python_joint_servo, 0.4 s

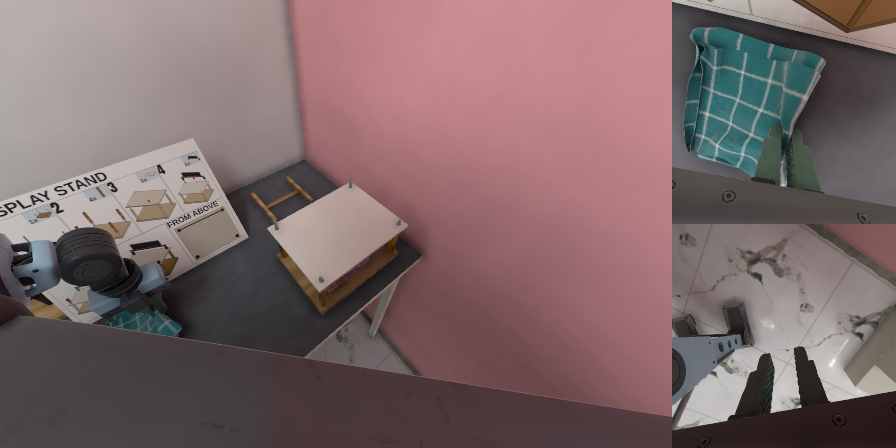R joints 31 48 -105 87 3 -38 99, 65 -316 503, 0 -1 -100, -1 -100 1, 22. L joints 38 90 -51 126 71 -69 86, 288 435 855, -4 3 -100, 72 -69 -5, 8. Torso joints 473. Base. Head 8 50. Camera 145 11 1388, 64 9 -77, 14 -99 0
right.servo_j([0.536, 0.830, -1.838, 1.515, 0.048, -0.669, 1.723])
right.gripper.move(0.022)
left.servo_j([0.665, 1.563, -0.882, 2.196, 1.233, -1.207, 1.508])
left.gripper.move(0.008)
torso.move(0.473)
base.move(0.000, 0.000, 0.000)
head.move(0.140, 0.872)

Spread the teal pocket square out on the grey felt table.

right.servo_j([0.536, 0.830, -1.838, 1.513, 0.049, -0.668, 1.723])
left.servo_j([0.786, 1.667, -0.725, 2.310, 1.468, -1.384, 1.503])
left.gripper.move(0.004)
head.move(0.139, 0.870)
